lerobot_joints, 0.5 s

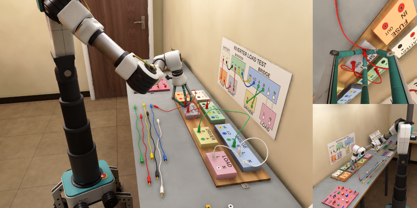R joints 37 39 -65 100 36 -78 64, 587 -201 56, 27 -3 -96, 95 -13 28, 11, tips 0 -14 196, 9 6 197, -9 6 197. Torso joints 525. Base. Camera -107 -1194 703, 40 79 -47, 89 -46 -2
{"j1.pos": 37.5, "j2.pos": 39.0, "j3.pos": -65.0, "j4.pos": 100.1, "j5.pos": 35.5, "j6.pos": -77.5, "j7.pos": 63.9, "grip.pos": 6, "thumb_x.pos": 0.0, "thumb_y.pos": -14.4, "thumb_z.pos": 196.1, "index_x.pos": 8.7, "index_y.pos": 6.0, "index_z.pos": 197.1, "middle_x.pos": -8.9, "middle_y.pos": 5.7, "middle_z.pos": 197.3, "t1.pos": 525.4, "forward.pos": 0.0, "left.pos": 0.0, "turn_left.pos": 0.0}

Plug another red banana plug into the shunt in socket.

{"j1.pos": 40.4, "j2.pos": 41.4, "j3.pos": -63.3, "j4.pos": 107.1, "j5.pos": 39.7, "j6.pos": -83.4, "j7.pos": 63.5, "grip.pos": 5, "thumb_x.pos": 0.0, "thumb_y.pos": -12.5, "thumb_z.pos": 195.9, "index_x.pos": 6.8, "index_y.pos": 4.9, "index_z.pos": 197.2, "middle_x.pos": -8.8, "middle_y.pos": 5.7, "middle_z.pos": 197.2, "t1.pos": 525.9, "forward.pos": -0.1, "left.pos": -0.1, "turn_left.pos": 0.0}
